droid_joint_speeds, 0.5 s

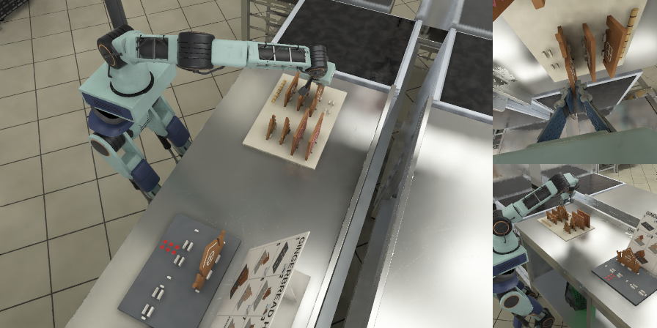R joints 17 64 59 76 -20 48 -64, 613 313 123, 0 59 -81, -100 0 0, 7. Torso joints 384. Base. Camera 804 -742 1092, -24 52 -82, 91 42 0

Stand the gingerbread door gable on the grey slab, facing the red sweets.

[0.01, -0.05, 0.02, -0.01, 0.02, 0.05, 0.02, 1.00, 0.000, 0.000, 0.000, 0.000]
